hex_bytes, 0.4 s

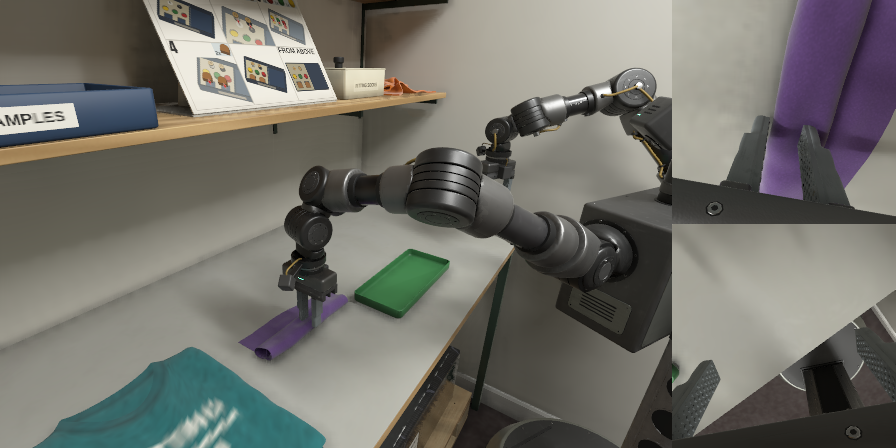R 469 371 1065, 0 100 0, 90 0 43, 110. L -51 494 652, 0 100 0, -79 0 62, 25. Camera 527, 0 39 92, 100 -1 0

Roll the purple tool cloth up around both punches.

7FF7FF8008008007FF000804A30803805801819CC9
